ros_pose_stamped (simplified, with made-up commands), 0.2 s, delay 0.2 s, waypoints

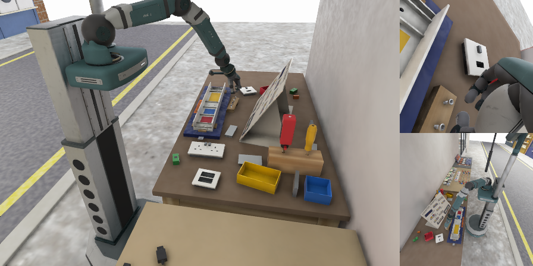R 462 530 59, 23 -16 -96, 26 96 -10, 8, tips 17 31 106, 18 63 108, 6 44 74. Base. Camera 726 -829 688, -28 79 -54, 95 32 -3
pose: {position: {x: 0.4621, y: 0.5304, z: 0.0585}, orientation: {x: 0.121, y: 0.982, z: -0.068, w: 0.125}}
gripper: {position: 0.0076}
thumb: {thumb_x: 0.0172, thumb_y: 0.0309, thumb_z: 0.1059}
index: {index_x: 0.0180, index_y: 0.0635, index_z: 0.1077}
middle: {middle_x: 0.0059, middle_y: 0.0437, middle_z: 0.0742}
base: {forward: 0.0000, left: 0.0000, turn_left: 0.000}

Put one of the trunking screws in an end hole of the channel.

pose: {position: {x: 0.4627, y: 0.5301, z: 0.0583}, orientation: {x: 0.106, y: 0.979, z: -0.022, w: 0.173}}
gripper: {position: 0.0081}
index: {index_x: 0.0172, index_y: 0.0633, index_z: 0.1076}
middle: {middle_x: 0.0058, middle_y: 0.0431, middle_z: 0.0745}
base: {forward: 0.0003, left: 0.0000, turn_left: -0.001}
